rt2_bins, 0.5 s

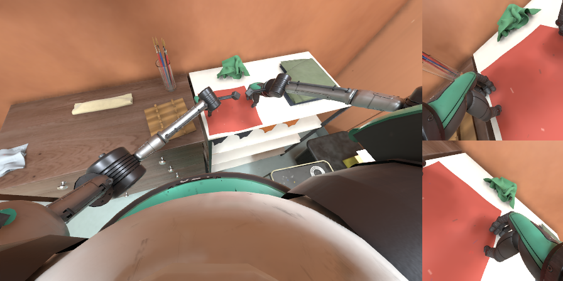R 505 -310 167, 0 0 -100, 100 4 0, 36, tips 15 21 124, 21 72 125, 4 72 125, -13 73 121, -28 75 109. L 494 -87 167, 0 0 -100, -100 -3 0, 36, tips 15 -21 124, 21 -72 125, 4 -72 125, -13 -72 122, -28 -75 109. Base. Head -12 63. Camera 73 -12 723, 42 -9 -90, -20 -98 1

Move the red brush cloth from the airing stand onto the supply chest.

0 128 128 128 128 129 128 183 128 131 128 128 124 128 128 124 128 128 125 128 129 124 128 128 128 128 128 128 128 182 128 125 128 128 131 128 128 132 128 128 133 128 128 133 128 128 128 128 128 128
